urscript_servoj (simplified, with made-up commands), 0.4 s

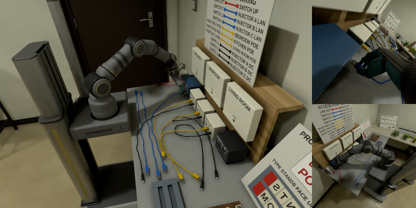R joints -30 56 7 72 -42 75 146, 516 174 794, 14 -1 -99, 1 -100 1, 10, tips 14 28 104, 20 51 105, 5 50 105. Torso joints 497. Base. Camera 226 -839 1455, 10 81 -58, 98 -17 -7
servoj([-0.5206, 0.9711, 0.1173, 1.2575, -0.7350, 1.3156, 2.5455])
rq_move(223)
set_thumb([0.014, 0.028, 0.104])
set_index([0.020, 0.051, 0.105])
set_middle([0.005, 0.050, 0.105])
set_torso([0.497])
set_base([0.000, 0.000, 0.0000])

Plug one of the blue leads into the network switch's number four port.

servoj([-0.5185, 0.9963, 0.1133, 1.2112, -0.7365, 1.3280, 2.5260])
rq_move(255)
set_thumb([0.014, 0.036, 0.102])
set_index([0.020, 0.047, 0.103])
set_middle([0.005, 0.047, 0.104])
set_base([0.000, 0.000, 0.0001])
